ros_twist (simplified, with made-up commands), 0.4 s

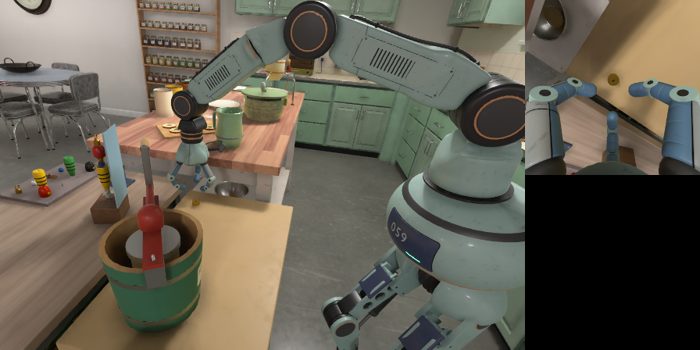R 514 -357 766, 0 0 -100, 28 96 0, 50, tips 0 -33 134, 29 17 134, -29 17 134. Base. Camera 546 390 1189, -28 -85 -45, -96 28 7

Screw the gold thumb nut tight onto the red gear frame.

twist: {linear: {x: -0.004, y: 0.002, z: -0.050}, angular: {x: 0.00, y: 0.00, z: 0.00}}
gripper: {position: 0.040}
thumb: {thumb_x: 0.000, thumb_y: 0.012, thumb_z: -0.003}
index: {index_x: -0.010, index_y: -0.007, index_z: -0.005}
middle: {middle_x: 0.009, middle_y: -0.008, middle_z: -0.004}
cmd_vel: {linear: {x: 0.000, y: 0.000}, angular: {z: 0.000}}
